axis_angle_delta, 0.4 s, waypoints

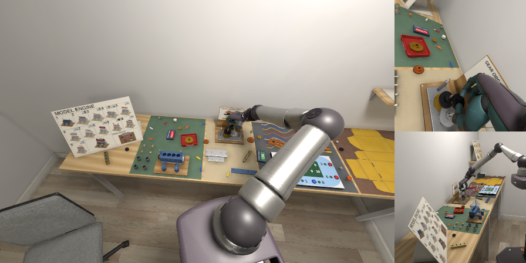R 592 -248 118, 2 1 -100, 90 44 3, 6, tips 18 32 106, 18 61 108, 7 45 63, -10 43 56, -22 42 51. Base. Camera 16 132 879, 61 -16 -78, -25 -97 0

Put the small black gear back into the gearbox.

position: -0.4 -2.1 -0.7; rotation: -0.30 0.95 -0.01 0.1; gripper: 0.0; thumb: 0.0 0.3 -0.2; index: 0.1 -0.4 -0.2; middle: 0.0 0.0 0.0; ring: 0.0 0.0 0.0; little: 0.1 0.0 0.0
base: 0.0 0.0 0.0
